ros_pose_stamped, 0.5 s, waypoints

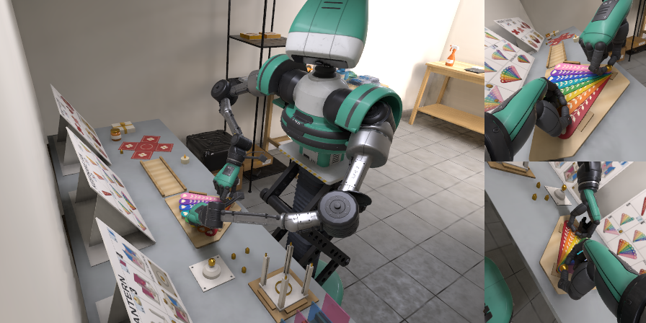R 303 -102 25, 0 1 -100, 87 49 0, 3, tips 17 33 106, 18 59 108, 7 45 63, -10 42 56, -22 42 51. L 422 -34 12, -27 -22 -94, -19 97 -17, 0, tips 17 -38 106, 19 -56 108, 6 -43 74, -10 -40 66, -21 -39 60. Base. Camera 799 743 747, -47 -73 -49, -86 51 6
right_pose: {position: {x: 0.3033, y: -0.1020, z: 0.0252}, orientation: {x: -0.505, y: -0.863, z: -0.003, w: 0.004}}
right_gripper: {position: 0.0034}
right_thumb: {thumb_x: 0.0170, thumb_y: 0.0334, thumb_z: 0.1061}
right_index: {index_x: 0.0182, index_y: 0.0588, index_z: 0.1078}
right_middle: {middle_x: 0.0068, middle_y: 0.0447, middle_z: 0.0629}
right_ring: {ring_x: -0.0101, ring_y: 0.0422, ring_z: 0.0559}
right_little: {little_x: -0.0220, little_y: 0.0421, little_z: 0.0508}
left_pose: {position: {x: 0.4215, y: -0.0343, z: 0.0116}, orientation: {x: 0.082, y: -0.981, z: 0.100, w: 0.148}}
left_gripper: {position: 0.0000}
left_thumb: {thumb_x: 0.0173, thumb_y: -0.0378, thumb_z: 0.1060}
left_index: {index_x: 0.0186, index_y: -0.0557, index_z: 0.1077}
left_middle: {middle_x: 0.0058, middle_y: -0.0434, middle_z: 0.0742}
left_ring: {ring_x: -0.0098, ring_y: -0.0405, ring_z: 0.0663}
left_little: {little_x: -0.0213, little_y: -0.0388, little_z: 0.0598}
base: {forward: 0.0000, left: 0.0000, turn_left: 0.000}

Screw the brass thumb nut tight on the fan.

right_pose: {position: {x: 0.3027, y: -0.1010, z: 0.0249}, orientation: {x: -0.484, y: -0.875, z: -0.001, w: -0.006}}
right_gripper: {position: 0.0053}
right_thumb: {thumb_x: 0.0170, thumb_y: 0.0324, thumb_z: 0.1061}
right_index: {index_x: 0.0182, index_y: 0.0605, index_z: 0.1080}
right_middle: {middle_x: 0.0068, middle_y: 0.0448, middle_z: 0.0629}
right_ring: {ring_x: -0.0100, ring_y: 0.0416, ring_z: 0.0559}
right_little: {little_x: -0.0216, little_y: 0.0421, little_z: 0.0506}
left_pose: {position: {x: 0.4214, y: -0.0335, z: 0.0084}, orientation: {x: 0.082, y: -0.980, z: 0.100, w: 0.148}}
left_gripper: {position: 0.0006}
left_thumb: {thumb_x: 0.0167, thumb_y: -0.0341, thumb_z: 0.1076}
left_index: {index_x: 0.0184, index_y: -0.0560, index_z: 0.1079}
left_middle: {middle_x: 0.0057, middle_y: -0.0435, middle_z: 0.0734}
left_ring: {ring_x: -0.0098, ring_y: -0.0405, ring_z: 0.0664}
left_little: {little_x: -0.0205, little_y: -0.0388, little_z: 0.0590}
base: {forward: 0.0001, left: 0.0001, turn_left: 0.000}
